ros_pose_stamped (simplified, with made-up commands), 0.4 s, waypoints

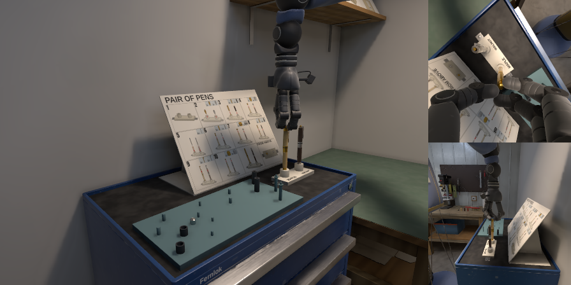R 647 -340 162, 0 -1 -100, -64 77 0, 0, tips 0 -13 159, 15 14 162, -15 1 156. Base. Camera 304 400 312, 62 -75 -23, -77 -63 -2
pose: {position: {x: 0.6473, y: -0.3402, z: 0.1623}, orientation: {x: 0.342, y: -0.940, z: 0.003, w: 0.000}}
gripper: {position: 0.0000}
thumb: {thumb_x: 0.0000, thumb_y: -0.0125, thumb_z: 0.1589}
index: {index_x: 0.0152, index_y: 0.0138, index_z: 0.1615}
middle: {middle_x: -0.0152, middle_y: 0.0008, middle_z: 0.1557}
base: {forward: 0.0000, left: 0.0000, turn_left: 0.000}

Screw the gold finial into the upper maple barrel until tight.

pose: {position: {x: 0.6479, y: -0.3435, z: 0.1607}, orientation: {x: 0.135, y: -0.991, z: 0.003, w: -0.002}}
thumb: {thumb_x: 0.0000, thumb_y: 0.0008, thumb_z: 0.1497}
index: {index_x: 0.0152, index_y: -0.0033, index_z: 0.1523}
middle: {middle_x: -0.0152, middle_y: -0.0008, middle_z: 0.1545}
